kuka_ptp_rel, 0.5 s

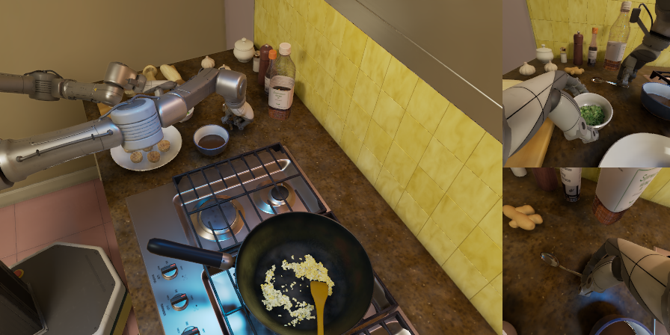R joints 87 35 -95 51 107 -58 59, 826 -176 920, -33 41 -85, 83 -30 -47, 0, tips 18 43 122, 20 57 123, 7 49 67, -11 46 60. L joints 44 27 -48 102 19 -58 88, 715 -30 941, 16 -63 -76, -99 -10 -12, 76, tips 11 -5 134, 26 -100 135, 7 -94 135, -11 -47 60. Torso joints 710. Camera 285 -993 1814, 40 52 -76, 79 -61 1

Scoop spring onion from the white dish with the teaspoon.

R: PTP_REL {A1 -0.25, A2 -0.22, A3 0.07, A4 -0.28, A5 -0.11, A6 0.12, A7 -0.08}
L: PTP_REL {A1 0.02, A2 -0.02, A3 -0.01, A4 -0.07, A5 0.02, A6 0.03, A7 -0.02}
L: GRIP(60.6)
L: SET_index({index_x 0.9, index_y 1.0, index_z 0.4})
L: SET_middle({middle_x -1.1, middle_y 0.8, middle_z -0.1})
